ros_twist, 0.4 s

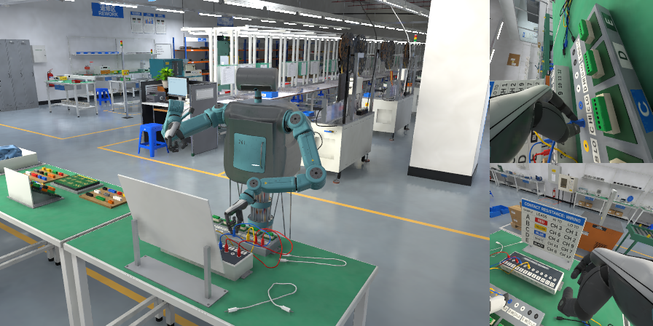R 518 -103 384, -12 45 -88, 99 -1 -14, 11, tips 17 29 106, 17 66 108, 6 44 74. L 484 167 57, 43 39 -81, -67 75 1, 0, tips 12 -38 123, 16 -57 126, 6 -45 63. Base. Camera 1742 1089 832, -79 -54 -28, -57 82 1

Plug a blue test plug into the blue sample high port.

right_twist: {linear: {x: 0.000, y: 0.000, z: 0.000}, angular: {x: 0.00, y: 0.00, z: 0.00}}
right_gripper: {position: 0.012}
right_thumb: {thumb_x: 0.000, thumb_y: 0.000, thumb_z: 0.000}
right_index: {index_x: 0.000, index_y: 0.000, index_z: 0.000}
right_middle: {middle_x: 0.000, middle_y: 0.000, middle_z: 0.000}
left_twist: {linear: {x: 0.012, y: -0.007, z: 0.034}, angular: {x: 0.00, y: 0.00, z: 0.00}}
left_gripper: {position: 0.000}
left_thumb: {thumb_x: 0.000, thumb_y: 0.000, thumb_z: 0.000}
left_index: {index_x: 0.000, index_y: 0.000, index_z: 0.000}
left_middle: {middle_x: 0.000, middle_y: 0.000, middle_z: 0.000}
cmd_vel: {linear: {x: 0.000, y: 0.000}, angular: {z: 0.000}}
